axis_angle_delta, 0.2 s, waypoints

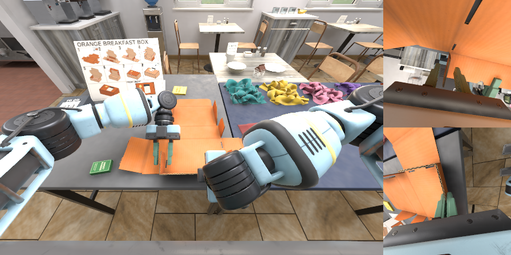R 376 -59 55, 41 1 -91, -91 -2 -41, 2. L 416 97 56, -85 0 -53, 0 -100 0, 34. Base. Head 0 48. Camera 210 0 454, 67 0 -74, 0 -100 0

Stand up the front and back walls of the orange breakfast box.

right position: 0.0 0.0 -0.1; rotation: -0.67 0.74 0.04 0.6; gripper: 0.0
left position: 0.0 0.0 0.0; rotation: -0.54 0.81 -0.22 0.1; gripper: 3.5
base: 0.0 0.0 0.0
head: 0.1 -0.1
